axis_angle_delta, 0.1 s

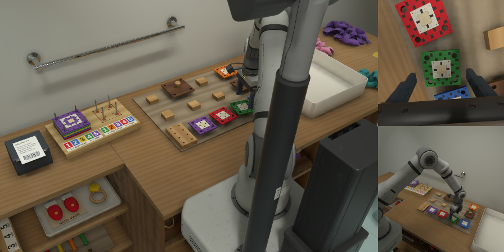R 510 -325 74, 1 6 -100, 98 -21 0, 90. Base. Camera -419 578 994, 63 -43 -64, -55 -83 2

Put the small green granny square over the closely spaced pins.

position: 0.0 0.0 -0.9; rotation: -0.98 0.09 -0.19 0.6
base: 0.0 0.0 0.0
